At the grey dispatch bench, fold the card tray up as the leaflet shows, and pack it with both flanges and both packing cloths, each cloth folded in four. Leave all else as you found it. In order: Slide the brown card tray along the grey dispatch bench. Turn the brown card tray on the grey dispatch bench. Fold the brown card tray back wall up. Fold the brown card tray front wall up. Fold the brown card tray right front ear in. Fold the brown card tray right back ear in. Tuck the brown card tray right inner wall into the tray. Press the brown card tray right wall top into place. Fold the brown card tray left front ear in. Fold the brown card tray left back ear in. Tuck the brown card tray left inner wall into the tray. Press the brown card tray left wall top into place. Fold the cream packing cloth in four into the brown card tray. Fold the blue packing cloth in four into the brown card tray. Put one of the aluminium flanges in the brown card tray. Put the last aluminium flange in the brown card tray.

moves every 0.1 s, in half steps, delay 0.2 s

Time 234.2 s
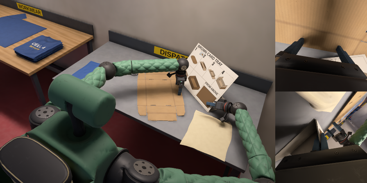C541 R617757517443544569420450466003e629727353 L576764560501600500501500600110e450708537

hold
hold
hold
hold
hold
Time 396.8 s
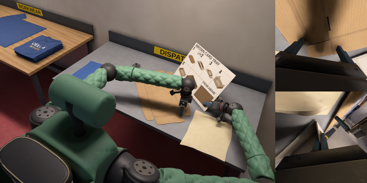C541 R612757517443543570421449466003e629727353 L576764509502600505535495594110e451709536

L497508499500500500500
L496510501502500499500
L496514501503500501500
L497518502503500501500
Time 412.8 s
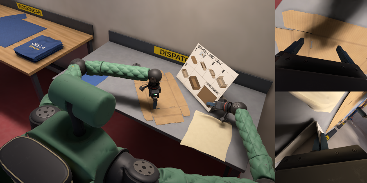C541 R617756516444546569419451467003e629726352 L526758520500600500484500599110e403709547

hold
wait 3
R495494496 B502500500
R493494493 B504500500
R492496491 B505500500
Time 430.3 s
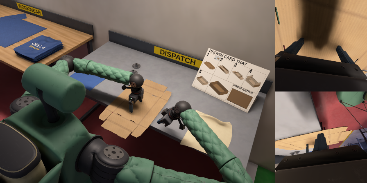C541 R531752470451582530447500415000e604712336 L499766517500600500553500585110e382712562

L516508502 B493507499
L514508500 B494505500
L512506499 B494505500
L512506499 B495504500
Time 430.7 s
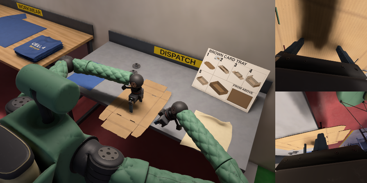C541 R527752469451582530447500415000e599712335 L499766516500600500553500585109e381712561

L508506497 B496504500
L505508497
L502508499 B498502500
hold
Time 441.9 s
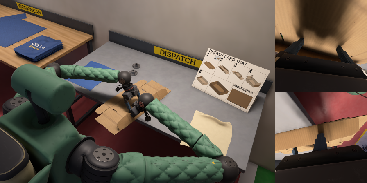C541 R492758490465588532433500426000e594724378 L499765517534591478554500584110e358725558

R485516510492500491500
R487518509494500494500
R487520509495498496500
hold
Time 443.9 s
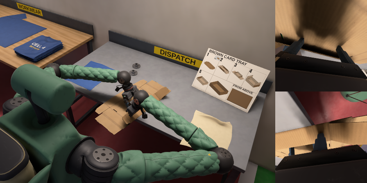C541 R490761492472593525433500426000e592724389 L499765517535591478555500584110e357726558

hold
hold
R496500501501500502500
R499494498503500505500
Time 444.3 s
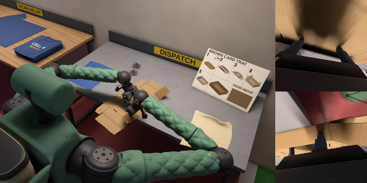C541 R490761492472593525433500426000e592724389 L499765517535591478555500584110e357726558

R501488494506500506500
R506484491505500504500
R511482488502500503500
R513484484501500502500
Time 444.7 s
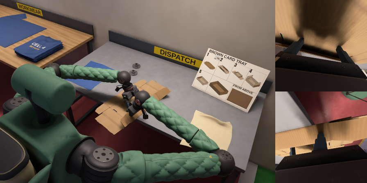C541 R491760491470591528433500426000e593724386 L499765517535591478555500584110e357726558

R515486483
R517486482
R519488482499500498500e507484478
R519490482
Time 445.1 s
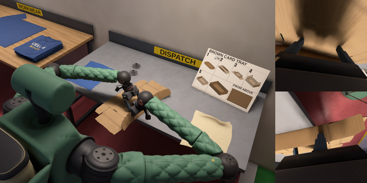C541 R494757488469591529433500426000e594723380 L499765517535591477555500584110e357726558

R518490481498500497500
R518492481495500496500
R516494484495500496500
R511496488497500495500
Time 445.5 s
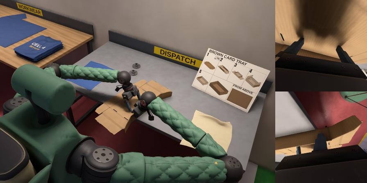C541 R499755484470592527433500426000e596719375 L499765517535591478555500584110e357726558

hold
hold
hold
hold
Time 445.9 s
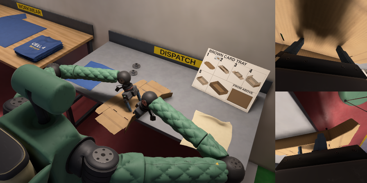C541 R501754482472593525433500426000e596718373 L499765517535591478554500584110e357726558

hold
R501486502498500497510 L499508496
R504474502494502494517 L499502496
R506464506493502493500 L496492498
R506460508492502491529 L493480500e499488503
R507468510491502489500 L492468503
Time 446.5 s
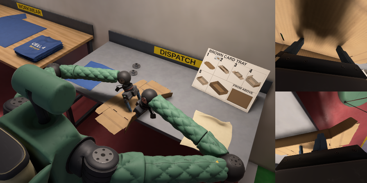C541 R502751482475594523432500427010e597716375 L499765517534591478554500584110e358726558

R508480516489502488516 L486464504500500500488
R502492525491500489500 L470464506499500498500
R496496537491500489517 L452458508497500495464
R488500547491500489500 L432454510494500492500
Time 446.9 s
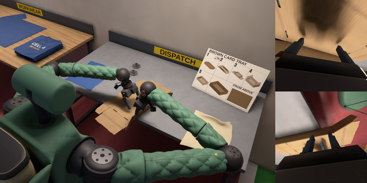C541 R504746486482597516431500427045e596711383 L496759518534591478554500584108e356722559

R482500553492500491516 L416458508493500490477
R478498558493500490500 L410468505493500490500
R477498559493500490512 L412482501493498490483
R481498554492500491500e472490577 L421492500494500492500e404496475
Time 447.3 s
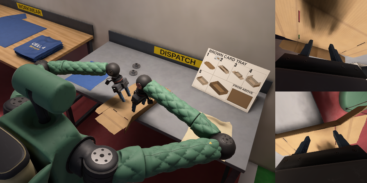C541 R502746496489599510431500427078e593709397 L481750520540588475554500584054e340719557

R486500548493500493510e474488568 L423498496496500493483e409490472
R491508540496500493500 L423502494497500495500
R493522533496500493507 L424504491497498495489
R496532529496500493500 L425508488497498495500
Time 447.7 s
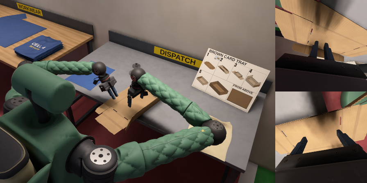C541 R498746508495600504431500427100e587707414 L464749520546584472553500585020e317717552

R497538524497500495503 L429510487498500497492
R499536517498500497500 L443512490498500497500
R498526511499500498500 L460510491
R501512504 L480504492
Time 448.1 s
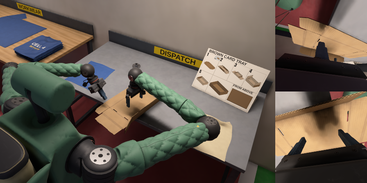C541 R497754514499600501431500427110e583708422 L448751518549582471552500585000e298715543

L493500497
hold
hold
hold
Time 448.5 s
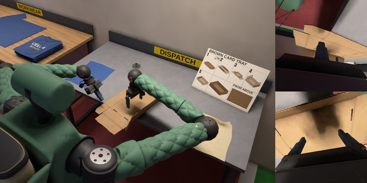C541 R497757516500600500431500427110e582710423 L444753518549582470552500585000e291714539

hold
L502498496
R502496496 L504498495
hold
L502496496
hold
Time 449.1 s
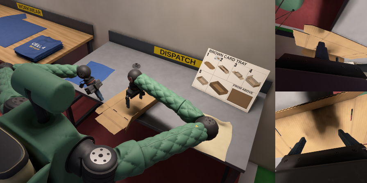C541 R497756516500600500431500427110e582710423 L444753517549582470552500585000e292714540

hold
R501510497
R501522497
R501530497
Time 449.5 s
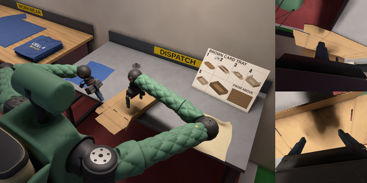C541 R497757515500600500431500427110e582710423 L444753517549582470552500585000e292714540

R501532497
R501530497
R501524497
R501514497
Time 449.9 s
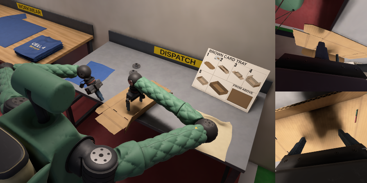C541 R497764515500600500431500427110e582714422 L444753517549582470552500585000e292714540

R501510497
hold
R502510496499496498500
R507510493499490498500
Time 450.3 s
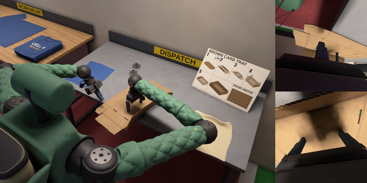C541 R497766515500600500431500427110e582715422 L444753517549582470552500585000e292714540

R513510491500484500500 L502500499
R517512489500480500500e507500488 L502508499
R517512489500478500500e504498492 L501518497
R515512490500478500500 L501530497
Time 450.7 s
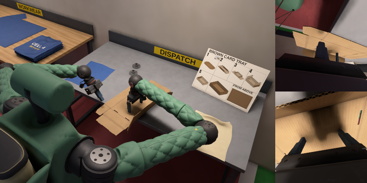C541 R498766515500600500436500423110e582715421 L444753517549582470552500585000e292714540

R512512492499480498500 L501538497
R507514493499486498500 L501542497
L499542498e504510499
R503518493 L501542497
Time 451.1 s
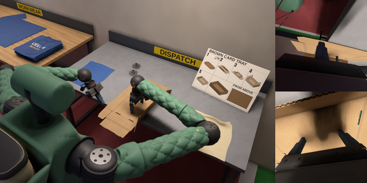C541 R501766514500600500446500416110e584714419 L444761517549582470552500585000e292717539

R501520494 L502538499
L502532499
L502520499
L501510497
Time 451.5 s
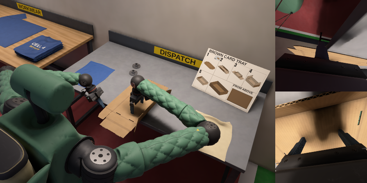C541 R501766514500600500446500416110e584714419 L444770517549582470552500585000e292719539

hold
hold
L509496496500502500500
L517496493500506500500
L522494490500508500500
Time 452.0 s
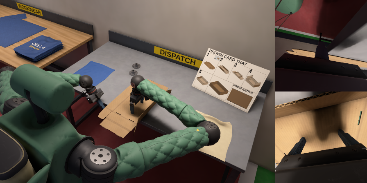C541 R501766514500600500446500416110e584714419 L444772517549582470552500585000e292720538

L521490488500506500500
L513482491
L506474491
L506470491500498500500
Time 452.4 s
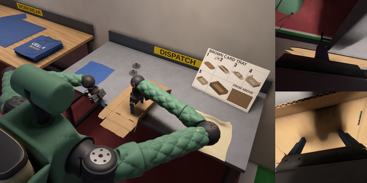C541 R501766514500600500446500416110e584714419 L448772516548582468556500583000e297722541

L508470490
R502520496500496500500 L511468491
L513468491
L515470490
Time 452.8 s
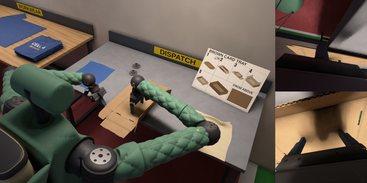C541 R501766513500600500447500415110e584713419 L449767515548582468555500583000e298721542

L517474489
L518474488
L521476488
L523478487
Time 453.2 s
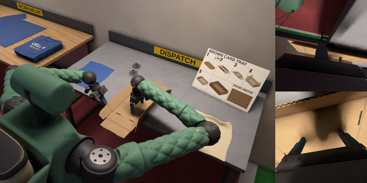C541 R501766513500600500447500415110e584713418 L451762513548582468555500583000e301721543

L525482488
L528484491
L529486490e532502515
L529488490502500499500
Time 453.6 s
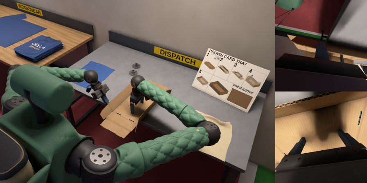C541 R501766513500600500447500415110e584713418 L455758511548582468555500583000e305721546

L529492490
L530496487501500502500
L527500487502500503500
L526502485503500505500
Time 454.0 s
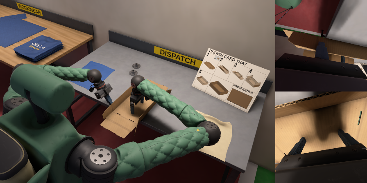C541 R501766513500600500447500415110e584713418 L461756510547582469555500583000e312721548

L526506485506500508500
L525510483507500510500
L523514484507500510500
L517514486507500510500
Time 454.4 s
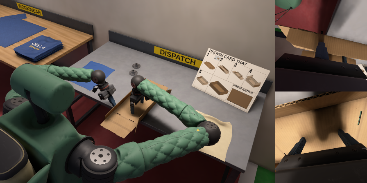C541 R501766513500600500447500415110e584713418 L465757508544585471555500583000e320722552

L514514488506500508500
L512514489504500507500
L511514491503500505500
L511516491502500503500
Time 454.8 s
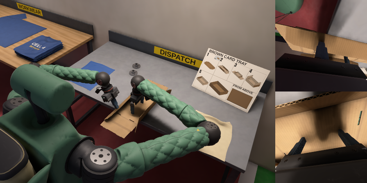C541 R501766513500600500447500415110e584713419 L469759506537589475555500583000e329723554

L509516492502500503500
L509514492
hold
hold
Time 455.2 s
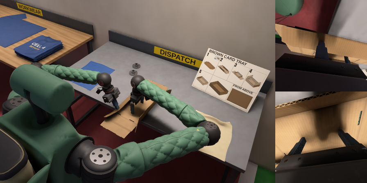C541 R501766513500600500447500415110e584713418 L469760505535591478555499584000e332723555

hold
hold
hold
hold
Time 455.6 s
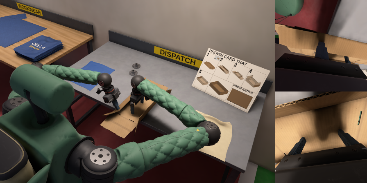C541 R501766513500600500447500415110e584713418 L470761505534591478555500584000e332723555

hold
hold
hold
hold
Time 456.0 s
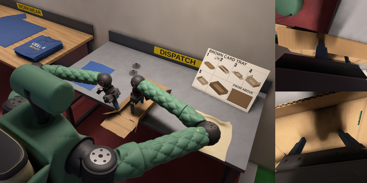C541 R501766513500600500447500415110e584713418 L470761505534591478555500583000e332723555

hold
hold
L502500496
L497494499
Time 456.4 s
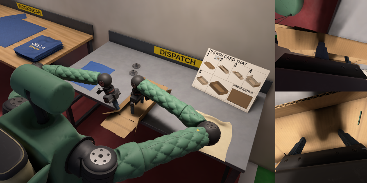C541 R501766513500600500447500415110e584713418 L470761505534591478555500583000e332723555

L491486504
L484480508501500502500
L476478514502500503500
L469480518503500505500
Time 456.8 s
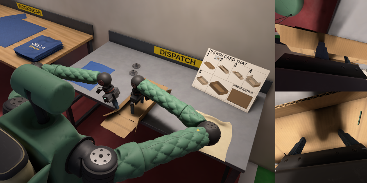C541 R501766513500600500447500415110e584713418 L469759506534591478555500583000e331722555

L463490520503500505500e469480494
L460500520503500505500
L457506515503500505500
L455510508
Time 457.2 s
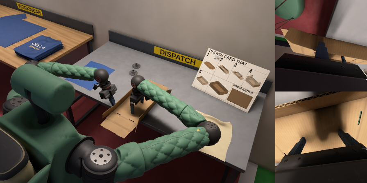C541 R501766513500600500447500415110e584713419 L462756510531593479555500583000e325718554

L456512496501500502500
L457514486
L459514475
L465510466
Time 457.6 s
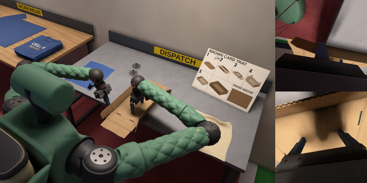C541 R501766513500600500447500415110e584713418 L453758512529594481555500583000e315716551

L475506456
L485504450
L499502452
L510498457
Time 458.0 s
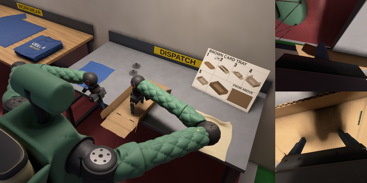C541 R501766513500600500447500415110e584713418 L445761505529594481555500583000e309717548

L519498463e539506515
L524498467
L529498471
L533498473
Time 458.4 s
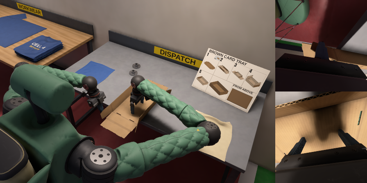C541 R501766513500600500447500415110e584713418 L447761496529594481555500583000e314719550

L535498477
L535498481
L536498485
L538498489
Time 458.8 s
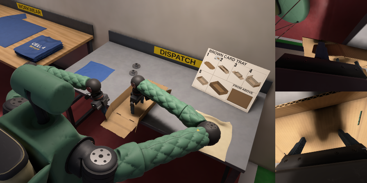C541 R501766513500600500447500415110e584713419 L453761491529594481555500583000e324721553

L541498497
L542498501
L539498508
L535498513
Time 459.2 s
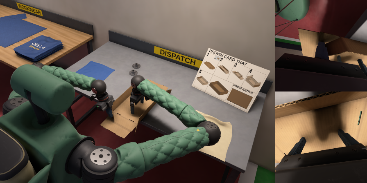C541 R501766513500600500447500415110e584713419 L461761489529594481555500583000e334723555

L531498518
L528498520
L521498517
L516498513
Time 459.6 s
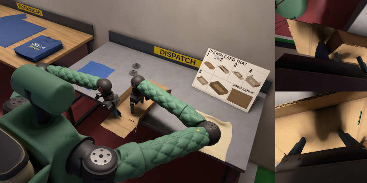C541 R501766513500600500447500415110e584713419 L469761492529594481555500583000e341724557

hold
hold
hold
L497498495
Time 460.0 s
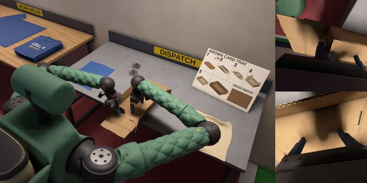C541 R501766513500600500447500415110e584713419 L472761495529594481555500583000e343724557

L493498493
L489500488
L486500486
L484498484
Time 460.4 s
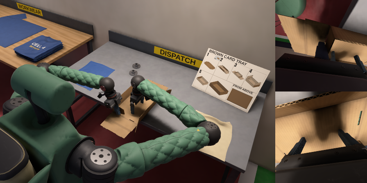C541 R501766513500600500447500415110e584713419 L471761494529594481555500583000e343724557

L486498486
L489498488
L492498488e500494500
L496498493
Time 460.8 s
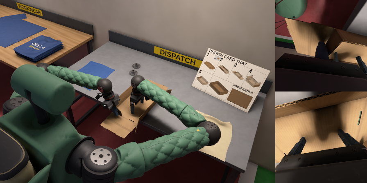C541 R501766513500600500447500415110e584713419 L468761491529594481555500583000e341724556

hold
hold
hold
hold
